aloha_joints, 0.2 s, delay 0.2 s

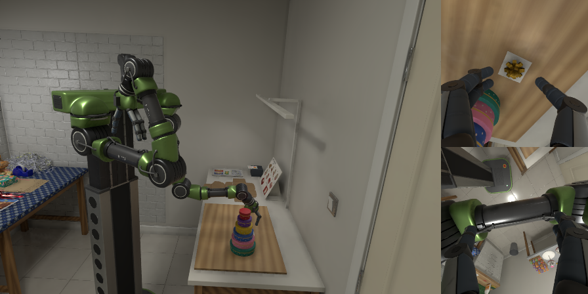R joints -3 77 129 -2 114 2, 271 -205 1519, 0 0 -100, 100 0 0, 126, tips 0 -75 146, 12 74 147, -12 74 147. L joints 30 5 90 -15 -58 -156, 490 483 872, 0 0 -100, 64 77 0, 70, tips 0 44 145, 12 -43 146, -12 -43 147. Torso joints 727. Base. Camera 1042 -834 1742, -49 83 -27, 85 52 4
[0.523, 0.095, 1.579, -0.260, -1.020, -2.719, 0.56, 0.000, 0.044, 0.145, 0.012, -0.043, 0.146, -0.012, -0.043, 0.147, -0.057, 1.336, 2.257, -0.040, 1.994, 0.027, 1.00, 0.000, -0.075, 0.146, 0.012, 0.074, 0.147, -0.012, 0.074, 0.147, 0.727, 0.000, 0.000, 0.000]

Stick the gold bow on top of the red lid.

[0.522, 0.097, 1.547, -0.267, -0.990, -2.709, 0.51, 0.000, 0.040, 0.145, 0.012, -0.039, 0.146, -0.012, -0.039, 0.147, -0.057, 1.335, 2.257, -0.040, 1.994, 0.027, 1.00, 0.000, -0.075, 0.146, 0.012, 0.074, 0.147, -0.012, 0.074, 0.147, 0.727, 0.000, 0.000, 0.000]
